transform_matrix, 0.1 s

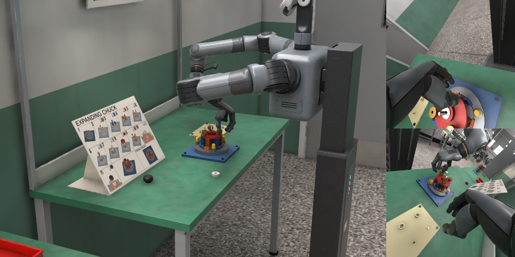R 609 -239 172, 0 0 -100, -35 94 0, 28, tips 17 25 123, 26 69 125, 6 70 124, -13 40 66. L 389 -47 117, 8 11 -99, 50 85 14, 31, tips 18 -24 123, 26 -71 124, 6 -71 125, -13 -40 67. Base. Camera -497 1934 813, 44 -84 -31, -89 -46 0
right matrix: -0.936 -0.352 0.000 0.609 -0.352 0.936 0.000 -0.239 0.000 0.000 -1.000 0.172; gripper: 0.028; thumb: 0.017 0.025 0.123; index: 0.026 0.069 0.125; middle: 0.006 0.070 0.124; ring: -0.013 0.040 0.066
left matrix: -0.862 0.501 0.079 0.389 0.507 0.855 0.113 -0.047 -0.011 0.137 -0.990 0.117; gripper: 0.031; thumb: 0.018 -0.024 0.123; index: 0.026 -0.071 0.124; middle: 0.006 -0.071 0.125; ring: -0.013 -0.040 0.067
base: 0.000 0.000 0.000

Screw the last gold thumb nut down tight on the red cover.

right thumb: 0.018 0.025 0.123; middle: 0.006 0.070 0.125; ring: -0.013 0.040 0.067
left matrix: -0.862 0.501 0.078 0.406 0.507 0.854 0.114 -0.051 -0.009 0.138 -0.990 0.116; gripper: 0.032; thumb: 0.017 -0.021 0.124; index: 0.025 -0.071 0.124; middle: 0.006 -0.071 0.124; ring: -0.013 -0.041 0.066
